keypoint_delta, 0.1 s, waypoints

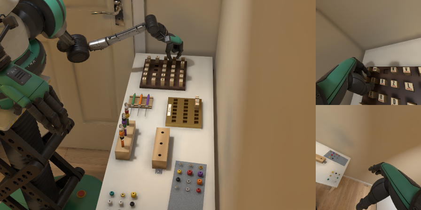R -256 557 591, -1 100 0, 95 1 -31, 96, tips 15 -12 123, 21 106 124, 4 106 125, -13 107 122, -28 104 102. L 70 970 1420, 0 100 1, -87 1 -49, 10, tips 15 -29 125, 15 -65 125, 6 -43 74, -9 -40 66, -21 -39 59. Base. Camera 1036, 0 66 75, 100 0 0

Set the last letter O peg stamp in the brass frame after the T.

R499501500502500499502498499t500500500 L500500500497500511504500490t500500500i500500500m500501499r500500499l500500500 B500501500
